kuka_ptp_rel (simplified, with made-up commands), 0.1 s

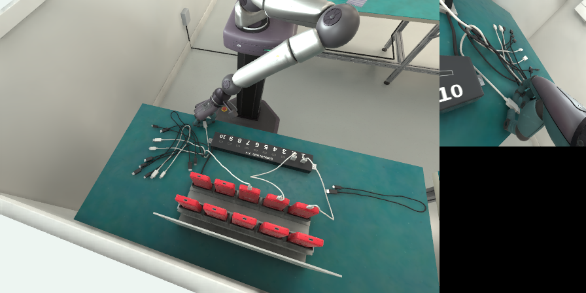R joints -48 81 -48 124 -19 -17 107, 421 -114 -3, 0 -11 -99, 59 -80 9, 7, tips 18 31 106, 18 62 108, 7 44 65, -10 42 58, -22 41 52. Torso joints 746. Base. Camera 865 135 754, -42 -18 -89, -29 96 -6

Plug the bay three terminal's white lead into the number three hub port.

GRIP(14.3)
